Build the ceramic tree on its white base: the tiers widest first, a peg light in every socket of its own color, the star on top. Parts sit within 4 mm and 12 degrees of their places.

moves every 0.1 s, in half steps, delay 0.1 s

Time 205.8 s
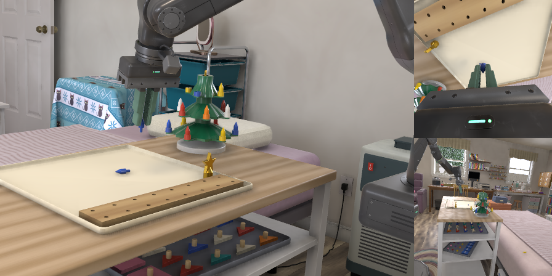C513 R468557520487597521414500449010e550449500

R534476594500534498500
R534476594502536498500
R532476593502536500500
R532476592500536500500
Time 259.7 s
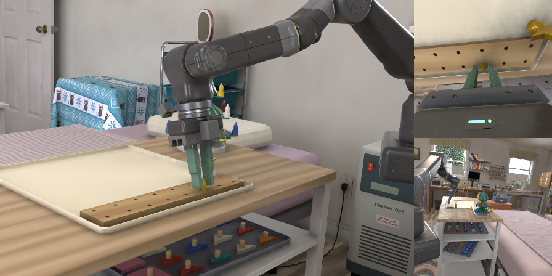C513 R499585507518597483568500573020e565493551

R498504498500500500497
hold
R500502498502500500497
hold
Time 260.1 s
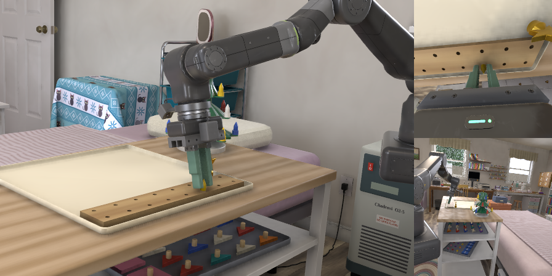C513 R499585507518597483568500573013e565493551

R501502496500500500497
hold
R498504498500500500497
hold
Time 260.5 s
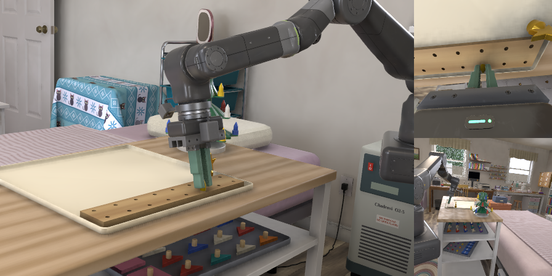C513 R499585507518597483568500573010e565493551

hold
R500482498
R500460502
R497438524500496502500
R493428548500494500500
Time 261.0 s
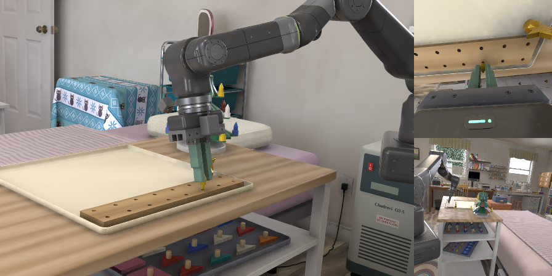C513 R499581507518597483568500573010e566491552

R488430569500494500500
R487440583502492500500
R487450591502490500500
R487456593500490500500
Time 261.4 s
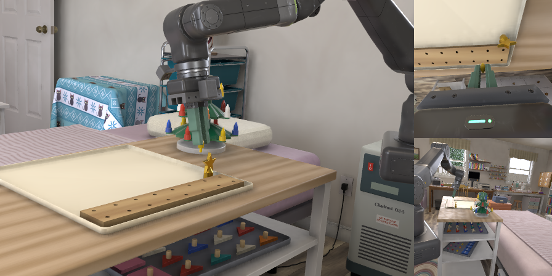C513 R497565522519597484564500577010e567479561

R486460597500492498500
R484462597500492498500
R486464597502490500500
R486464597502490500500
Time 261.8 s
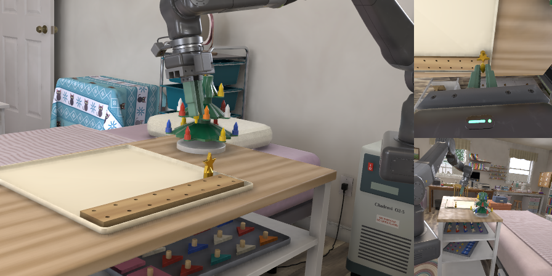C513 R493556544520597485559500581010e566471572

R486462597500490500500
R484464597500490500500
R486464597502490500500
R486464597502490498500
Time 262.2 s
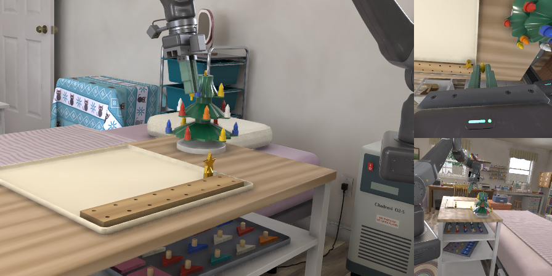C513 R490548564521597486553501585010e566467583

R486464597500490500500
R486466599500492500500
R488468600502492500500
R490476598502490500500
